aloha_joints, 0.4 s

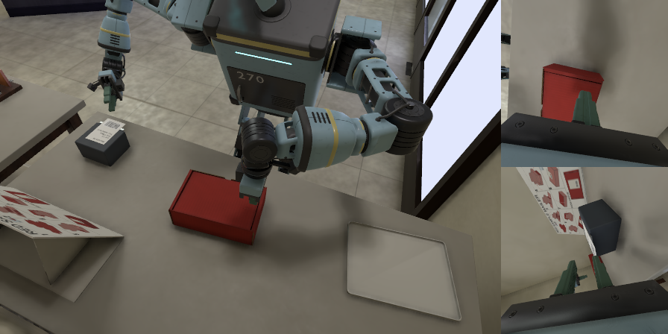R joints 79 113 -117 104 -138 -66 -65, 274 -528 106, 85 51 -12, -14 1 -99, 30. L joints 122 26 -93 93 -85 89 -20, 521 101 162, -1 0 -100, 100 6 -1, 0. Torso joints 399. Base. Camera 937 205 778, -63 -18 -76, -32 95 4
[2.133, 0.455, -1.629, 1.628, -1.486, 1.551, -0.341, 0.00, 1.383, 1.974, -2.046, 1.814, -2.416, -1.150, -1.130, 0.27, 0.399, 0.000, 0.000, 0.000]

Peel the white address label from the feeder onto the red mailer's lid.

[2.133, 0.455, -1.630, 1.628, -1.487, 1.551, -0.341, 0.00, 1.396, 1.922, -2.071, 1.799, -2.383, -1.135, -1.168, 0.27, 0.399, 0.000, 0.000, 0.000]
